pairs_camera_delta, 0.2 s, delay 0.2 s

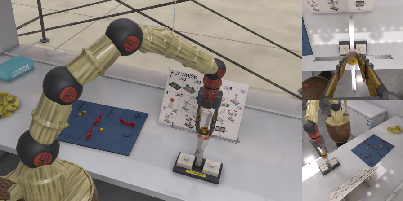R 225 113 1378, -4 83 55, 95 21 -24, 42. Base. Camera 1094, 4 -83 -55

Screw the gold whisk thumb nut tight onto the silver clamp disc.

position x=+1 y=+0 z=+0 rotation rx=+1.8 ry=-45.9 rz=-30.3 | base forward=+0 left=+0 turn_left=+0.0
